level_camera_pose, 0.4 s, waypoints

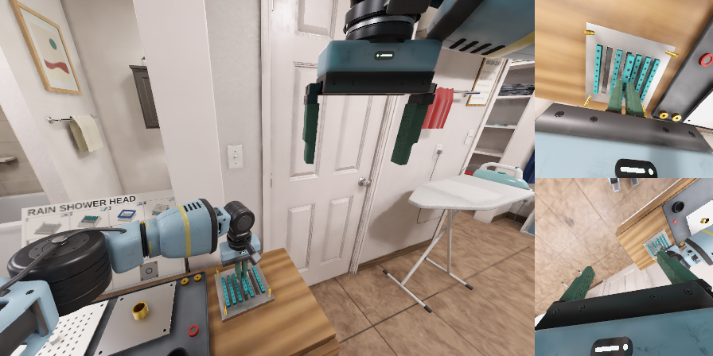R 117 57 235, 0 100 0, -100 0 3, 110. L -80 480 407, -1 100 0, -92 -1 -39, 8. Base. Camera 544, 0 36 93, 100 0 0
R529514309500600500400500503110 L480620352499600500408499461008 B500500500

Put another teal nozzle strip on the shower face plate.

L480627352500600500408500461000
